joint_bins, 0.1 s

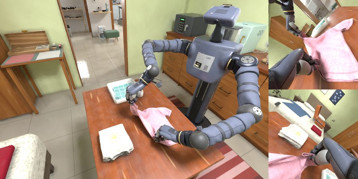R joints 98 16 -102 75 54 -70 80, 707 -59 153, 16 -3 -99, 97 -19 17, 0, tips 15 40 125, 22 51 126, 4 47 126, -12 47 122, -28 49 109. L joints 66 32 -63 52 120 -63 -87, 678 160 40, 22 -30 -93, -7 94 -33, 0, tips 14 -42 124, 22 -52 126, 3 -45 124, -13 -47 122, -27 -49 109. Torso joints 572. Base. Camera 1035 407 679, -47 -65 -60, -81 59 0

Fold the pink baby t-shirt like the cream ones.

126 125 124 121 127 134 127 1 128 128 128 128 128 128 128 128 128 128 128 128 128 128 128 127 128 128 129 127 132 129 0 128 128 128 128 128 128 128 128 128 128 128 128 128 128 128 128 128 128 128
